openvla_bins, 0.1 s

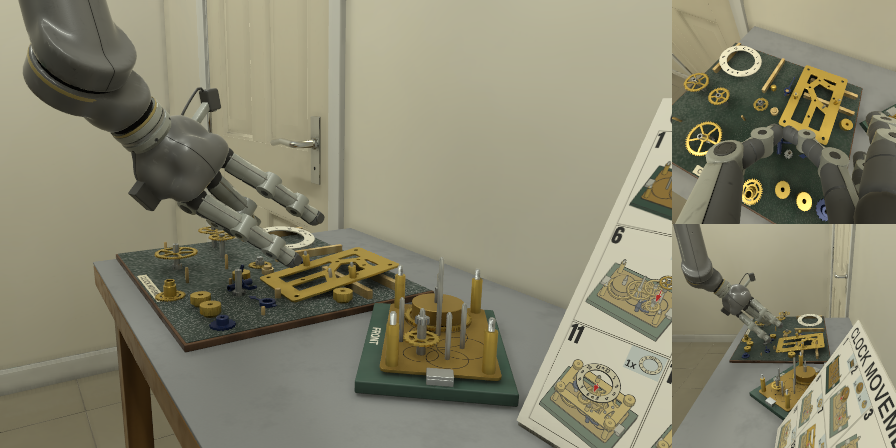R -129 1 739, 42 57 71, 80 14 -59, 0, tips 0 -13 176, 30 111 168, 0 7 178, -30 111 168. Base. Camera 267, 1 -97 -22

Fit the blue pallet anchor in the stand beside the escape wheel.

127 133 129 128 128 128 0 128 125 129 128 133 125 128 133 129 128 133 125 128 128 128
